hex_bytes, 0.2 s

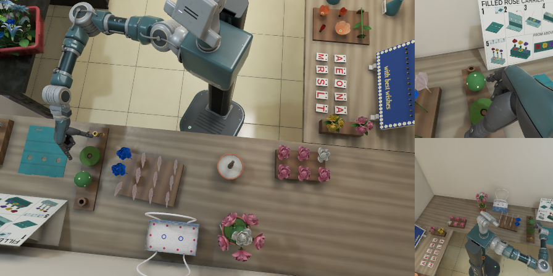R -516 1067 210, 45 81 -37, -64 1 -77, 72, tips 15 -12 123, 15 106 124, 6 43 74, -9 40 66, -22 39 60. Base. Camera 1238, 0 97 22, 100 0 0

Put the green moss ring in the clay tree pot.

60582884E7AE772886422800800800800800800800800800800800800800800800800800800
